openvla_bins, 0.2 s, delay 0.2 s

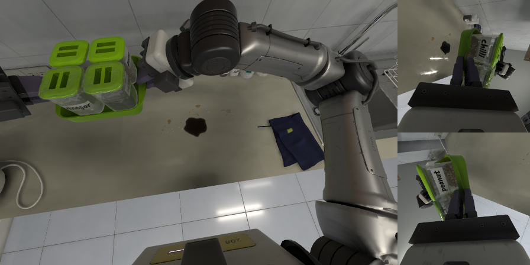R -118 -124 299, -82 7 57, 57 24 79, 8. L -316 -96 287, 63 -36 68, 57 -39 -73, 8. Base. Camera 1432, 0 -36 -93

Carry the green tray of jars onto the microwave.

128 128 128 128 128 128 1 128 128 128 128 128 128 1 128 149 128
